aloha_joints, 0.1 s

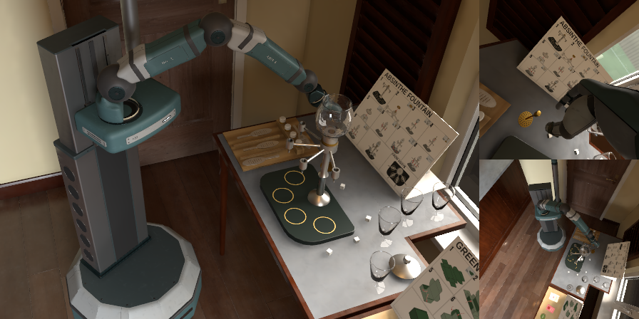R joints -50 55 76 14 -8, 500 545 198, 5 -7 -100, 56 83 -3, 19, tips 15 23 124, 15 71 125, 6 43 74. Torso joints 706. Base. Camera 1216 -834 1415, -46 58 -67, 76 65 4
[-0.876, 0.961, 1.321, 0.238, -0.132, 0.20, 0.015, 0.023, 0.124, 0.015, 0.071, 0.125, 0.006, 0.043, 0.074, 0.706, 0.000, 0.000, 0.000]

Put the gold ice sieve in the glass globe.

[-0.892, 1.096, 1.206, 0.184, -0.235, 0.20, 0.015, 0.022, 0.124, 0.015, 0.071, 0.125, 0.006, 0.043, 0.074, 0.706, 0.000, 0.000, 0.000]
